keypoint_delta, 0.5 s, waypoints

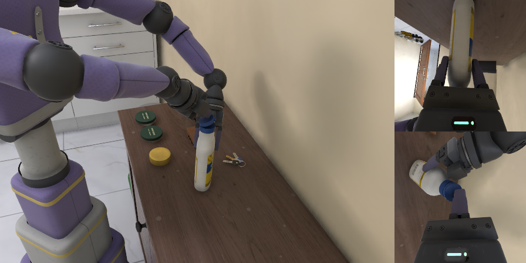R 32 429 655, 51 71 49, 51 -71 49, 0. L 39 545 674, -11 76 -63, 98 0 -17, 45. Camera 1468, 2 60 80, 100 -3 0

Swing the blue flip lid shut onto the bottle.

R516520495497503498502497503 L499500501496500499506500498
